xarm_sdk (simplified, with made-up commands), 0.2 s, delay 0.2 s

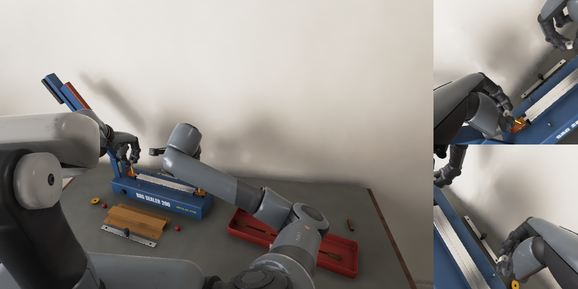R 588 -11 123, 5 1 -100, 99 11 5, 8, tips 17 32 124, 24 57 125, 6 56 125, -13 41 61. L 598 184 140, 5 2 -100, -94 35 -4, 8, tips 17 -34 123, 25 -59 124, 6 -59 124, -13 -41 60. Camera -93 -185 673, 83 9 -55, 10 -99 -2
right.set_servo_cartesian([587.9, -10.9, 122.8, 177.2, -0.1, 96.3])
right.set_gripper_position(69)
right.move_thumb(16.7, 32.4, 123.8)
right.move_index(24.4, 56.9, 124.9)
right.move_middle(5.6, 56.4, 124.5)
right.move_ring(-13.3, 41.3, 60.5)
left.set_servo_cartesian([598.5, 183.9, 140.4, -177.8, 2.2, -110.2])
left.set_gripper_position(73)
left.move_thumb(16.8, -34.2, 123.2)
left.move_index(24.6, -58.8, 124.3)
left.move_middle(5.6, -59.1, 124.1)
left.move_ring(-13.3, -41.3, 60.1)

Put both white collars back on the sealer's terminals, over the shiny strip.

right.set_servo_cartesian([541.6, -45.6, 150.9, 177.9, 0.4, 79.2])
right.set_gripper_position(0)
right.move_thumb(16.9, 38.0, 122.6)
right.move_index(24.4, 54.3, 124.2)
right.move_middle(5.6, 54.7, 123.9)
right.move_ring(-13.3, 41.3, 60.4)
left.set_servo_cartesian([598.3, 184.3, 138.2, -177.6, 2.2, -110.1])
left.set_gripper_position(0)
left.move_thumb(17.1, -37.7, 121.8)
left.move_index(24.6, -56.3, 123.6)
left.move_middle(5.6, -57.2, 124.1)
left.move_ring(-13.4, -41.1, 60.4)
